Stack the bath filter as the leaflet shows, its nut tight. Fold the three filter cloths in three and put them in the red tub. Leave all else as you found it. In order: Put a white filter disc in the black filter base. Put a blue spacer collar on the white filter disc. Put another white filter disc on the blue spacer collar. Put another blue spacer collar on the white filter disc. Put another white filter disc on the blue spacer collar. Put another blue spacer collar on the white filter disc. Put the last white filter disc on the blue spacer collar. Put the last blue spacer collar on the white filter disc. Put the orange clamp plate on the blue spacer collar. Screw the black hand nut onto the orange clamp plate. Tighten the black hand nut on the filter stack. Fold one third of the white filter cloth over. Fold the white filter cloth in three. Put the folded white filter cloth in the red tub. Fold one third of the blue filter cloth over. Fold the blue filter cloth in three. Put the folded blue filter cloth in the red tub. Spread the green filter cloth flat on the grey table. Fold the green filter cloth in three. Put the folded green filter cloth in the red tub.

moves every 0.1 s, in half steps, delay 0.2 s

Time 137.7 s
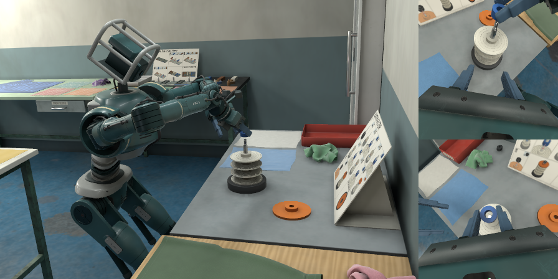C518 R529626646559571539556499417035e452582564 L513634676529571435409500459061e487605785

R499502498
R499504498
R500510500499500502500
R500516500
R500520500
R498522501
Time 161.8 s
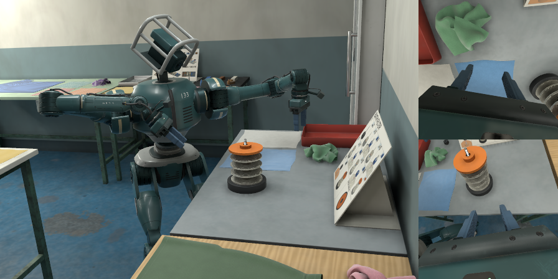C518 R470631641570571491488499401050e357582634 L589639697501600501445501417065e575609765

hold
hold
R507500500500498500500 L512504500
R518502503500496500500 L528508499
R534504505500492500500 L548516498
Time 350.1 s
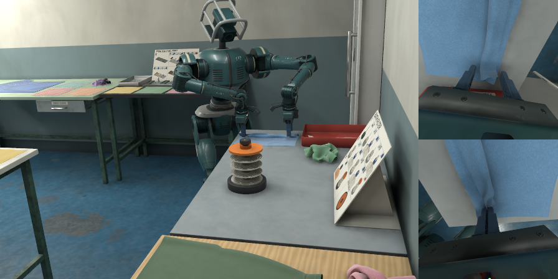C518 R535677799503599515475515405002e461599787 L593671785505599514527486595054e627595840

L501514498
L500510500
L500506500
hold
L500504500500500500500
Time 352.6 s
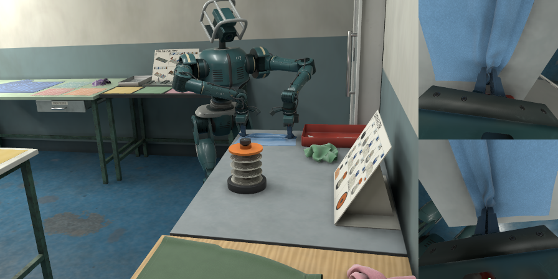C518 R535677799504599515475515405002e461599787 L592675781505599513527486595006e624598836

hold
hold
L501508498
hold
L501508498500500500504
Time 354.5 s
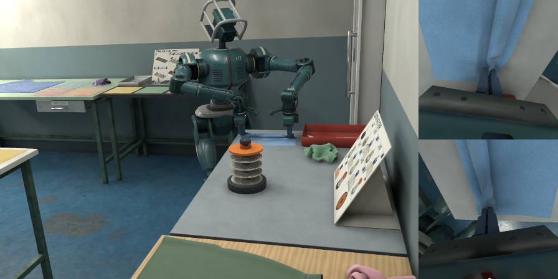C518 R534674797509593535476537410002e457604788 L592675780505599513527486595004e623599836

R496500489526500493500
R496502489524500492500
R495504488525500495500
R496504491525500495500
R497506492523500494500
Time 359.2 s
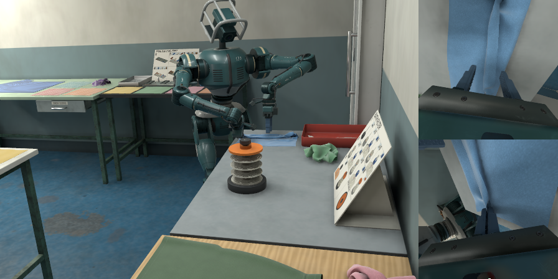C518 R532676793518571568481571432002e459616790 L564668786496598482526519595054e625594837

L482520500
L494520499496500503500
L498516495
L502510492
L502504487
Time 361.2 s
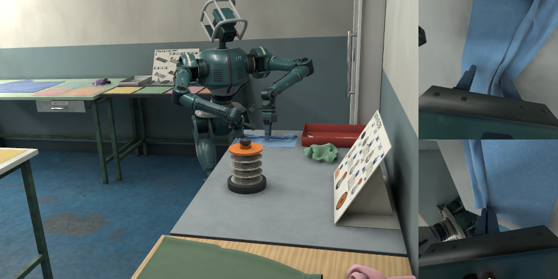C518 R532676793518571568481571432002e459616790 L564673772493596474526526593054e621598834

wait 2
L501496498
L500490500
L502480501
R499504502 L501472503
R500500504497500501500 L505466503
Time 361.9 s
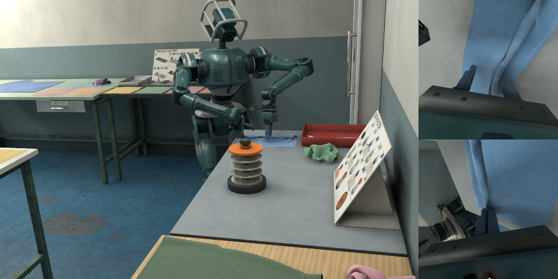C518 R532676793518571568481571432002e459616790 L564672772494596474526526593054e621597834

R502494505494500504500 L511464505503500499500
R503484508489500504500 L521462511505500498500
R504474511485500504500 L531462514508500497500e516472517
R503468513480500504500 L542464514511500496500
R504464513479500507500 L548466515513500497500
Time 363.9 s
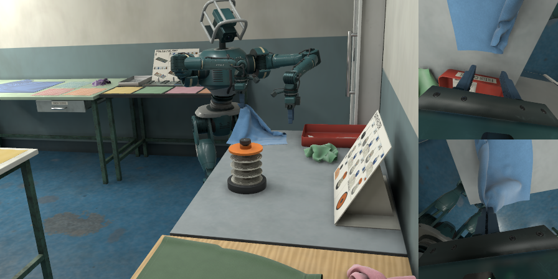C518 R536638806501600503474503404002e462574791 L594655784501600499527500596054e633588847

Re502498501
hold
hold
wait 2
L494504504500500500493
L485508508
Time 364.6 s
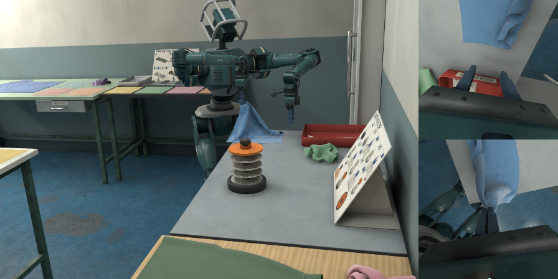C518 R536636807500600500474500403002e463572792 L594655784501600499527500596054e633588847

L470512514502500501493
L461516520503500499500
L453518523503500499493
L449522526503500499500
L450522524504500500494
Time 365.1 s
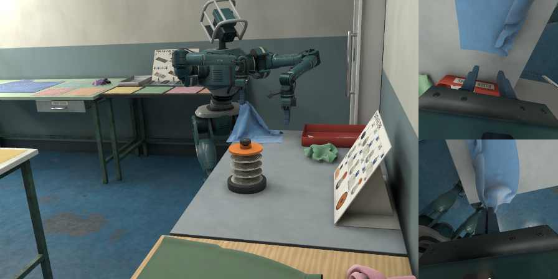C518 R536636807500600500474500403002e463572792 L587658787501600500527499596037e631589845

L455524522
L464528518503500499500e486504484
L473532513503500499500
L484534505
L490534502502500501500
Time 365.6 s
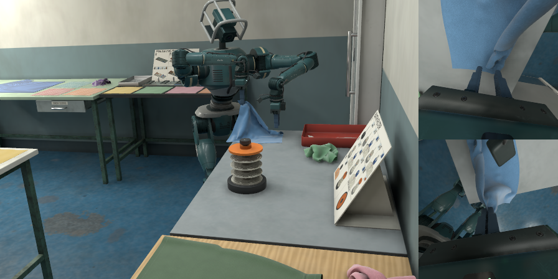C518 R536636807500600500474500403002e463572792 L576665793502600503527496596028e627591840

L495532502
L499528502
L500524500
L500520500
L500516500
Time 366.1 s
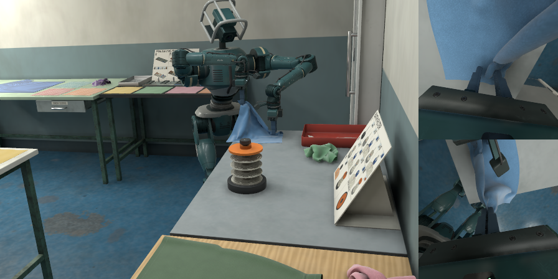C518 R536636807500600500474500403002e463572792 L574673793502600504527495596028e626595839

L500512500
L500510500
hold
hold
hold
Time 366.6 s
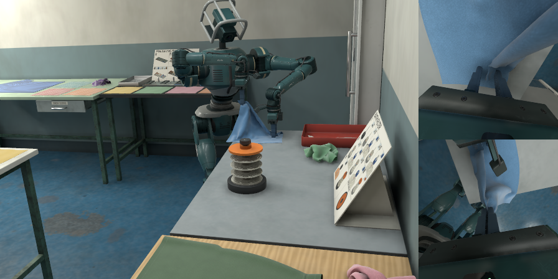C518 R536636807500600500474500403002e463572792 L574676793502600504527496596028e626597838

R500502500 L501506498500500500508
L501506494497500501519
R500506500 L502506492
R500510500 L503506490497500501518
R499512502 L503506490497500501500
R499510502 L503506490497500501513
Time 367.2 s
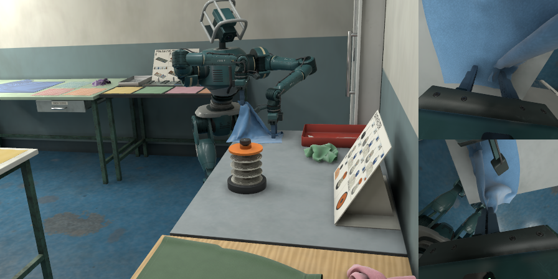C518 R536637807500600500474500403002e463572792 L574676792502600503527497596051e626597838

R500510500 L503506490497500501500
R500512500 L504506493497500501513
R502512501 L505506491
R502512501 L503506490498500499513
R502510501 L504506488
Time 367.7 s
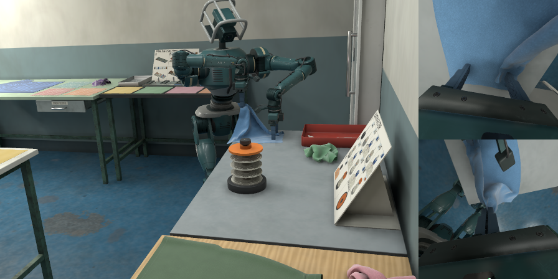C518 R535640808500600500474500403002e463574791 L575676789501600501527499596080e625597838

R500510500 L503506490497500501514
R499512502 L503506490
R499512502 L503508490499500502510
R500508500 L503508490
L504508493498500499500
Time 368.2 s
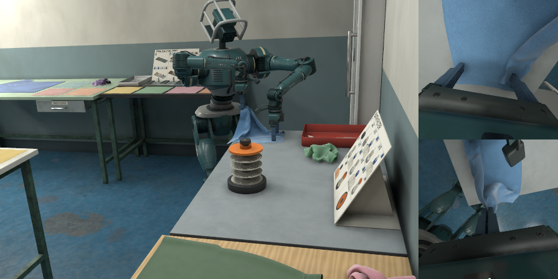C518 R535643808500600500474500403002e463575791 L575676786501600500527499596110e624598837

R501502498 Le501498498
hold
hold
R500500500
hold
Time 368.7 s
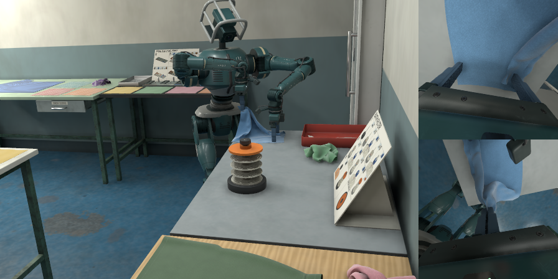C518 R535643808500600500474500403002e464575791 L575676785501600501527499596110e624597836

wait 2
L501502498
L501496498497500501493
L501486498
L501474498497500501493
L502470496
L501474494500500500493
L501482489500500500500
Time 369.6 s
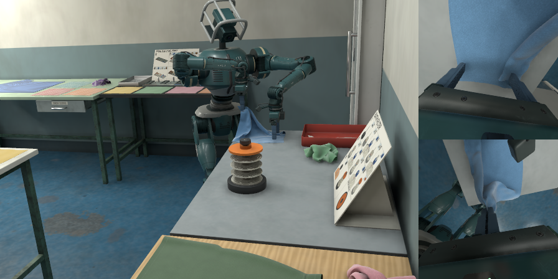C518 R535643808500600500474500403002e463575791 L575671785501600500527500596098e625595837

L500490487500500500493
L501496485
L502498483500500500493
L502498483
L503498481500500500493e492496494
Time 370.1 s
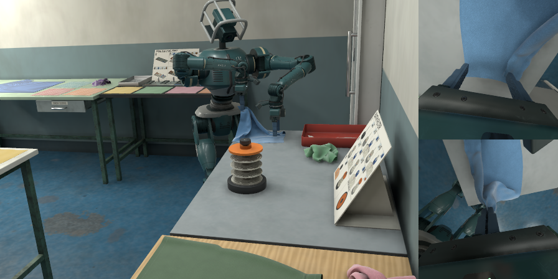C518 R535643808500600500474500403002e463575791 L575669782501600500527500596080e624594836

L502498483e492496494
L502498483500500500493e492500494
L503502481e490500493
L503502481500500500493
L503506481
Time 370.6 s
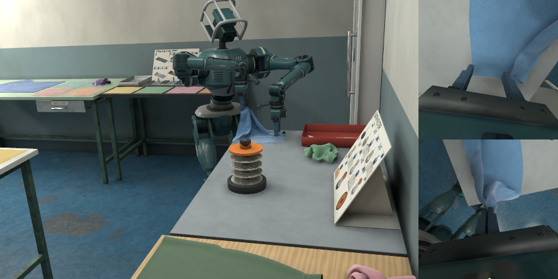C518 R535644808500600500474500403002e463576791 L576668777501600500527500596063e621594834

L505514482500500500493
L505520482
L503522486498500499493
L502522492
L502522496500500500493
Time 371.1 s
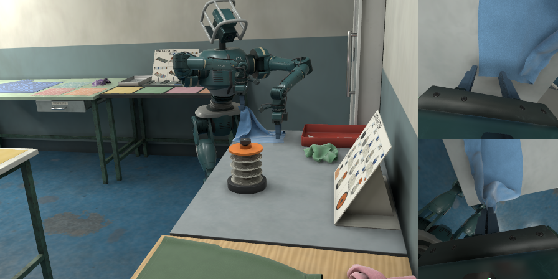C518 R535643808500600500474500403002e463576791 L577672772501600500527500596042e618597832

L501518498
L500514500500500500497
L500510500
L500506500
hold
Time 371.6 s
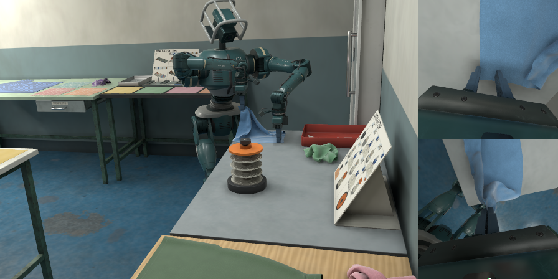C518 R535643808500600500474500403002e463576791 L577676772501600500527500596032e617599831

hold
L501506503500500500494
L502506505
L502506505500500500496
L501506507500500500493
L502506505
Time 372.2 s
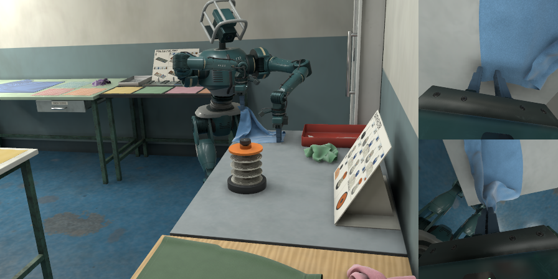C518 R535643808500600500474500403002e463576791 L577676772501600499527500596022e618599832

L503506508500500500493
L503506508
L503506508502500501497
hold
L503506508502500501497
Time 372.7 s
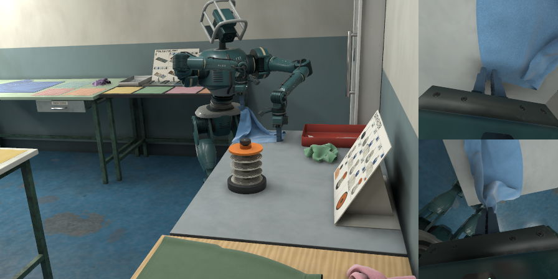C518 R535643808500600500474500403002e463576791 L578676774501600499527501596010e619599832

L503506508
L503506508500500500497
hold
hold
hold
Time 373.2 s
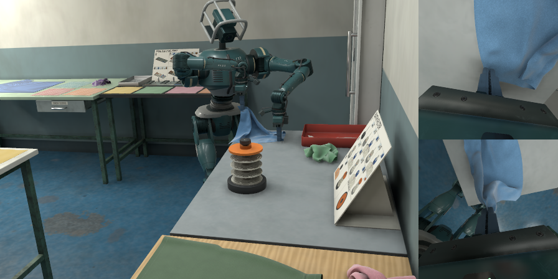C518 R535643808500600500474500403002e463576791 L578676775501600499527501596002e620599833

L503506504502500501497
hold
L502504501
R502502501 L503502499501500498504
R503506504 L505498494
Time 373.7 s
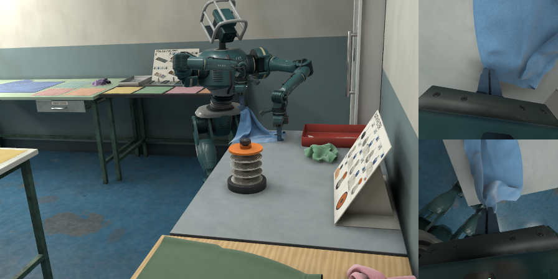C518 R535643808500600500474500403002e463576791 L578676775500600499527501596002e620599833

R502510505 L508492488500500500500
R502516510 L509486482
R503520513 L509486478
R504528515 L514490473
R505536516 L516496468
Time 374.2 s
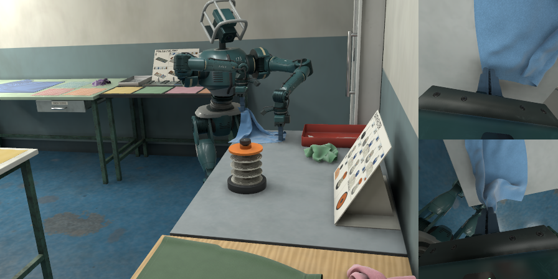C518 R536647810499600500474500403002e465577790 L580674772500600500527500596002e619599832

R504544518e521514497 L520498465
R504546518 L520500465
R504548520 L520502465
R504550520 L519504467
R504550518 L515502470
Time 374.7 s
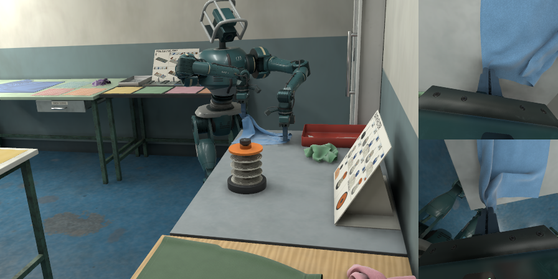C518 R537658815499600500474500403002e469581789 L585673763500600500527500596002e614600829

R503548517 L514500476
R504546515 L512500481
R503542513 L510500485
R503534508 L505502489
R502524505 L504502493
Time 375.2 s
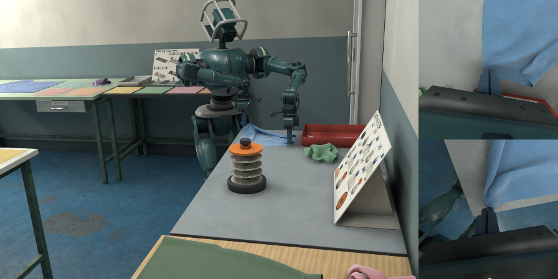C518 R538669819499600500474500403002e473587789 L588673757500600500527500596002e610602827

R503514504 L504500496
hold
R500500500 L500500500
hold
hold
R500504500500500500530
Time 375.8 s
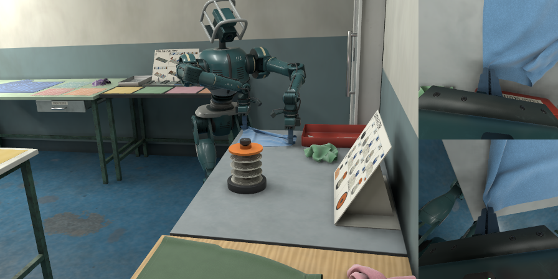C518 R538673820500600500474500403002e475591789 L589673756500600500527500596002e609603826

R500506500e504496502
R502504505 Le500496500
R504498511
R502492510
R500488504
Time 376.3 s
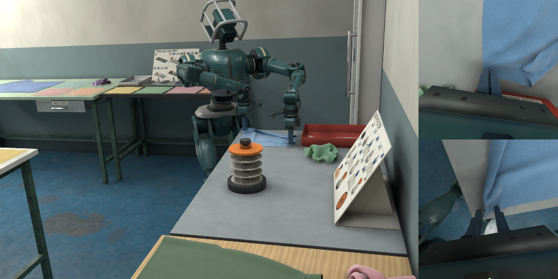C518 R538674821500600500474500403032e476590789 L589673756500600500527500596002e609602826

R500478500
R500472496
R497472483
R494474468
R489482447
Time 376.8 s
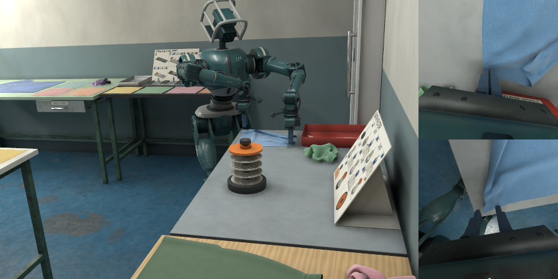C518 R538668820500600500474500403032e475587789 L589673756500600500527500596002e609602826

R485490427
R483496418
R483496413
R483496413e471500499
R483498413e478498500
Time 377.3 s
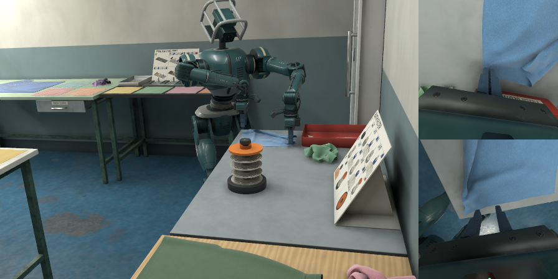C518 R535665802500600500474500403032e464587788 L589673756500600500527500596002e609602826

R483502418
R485506423
R484512425
R486514430
R486514435
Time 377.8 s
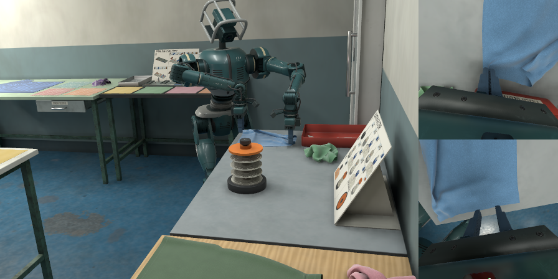C518 R531666782500600500474500403032e460588788 L589673756500600500527500596002e609602826

R488514440
R489510454
R493508470
hold
hold
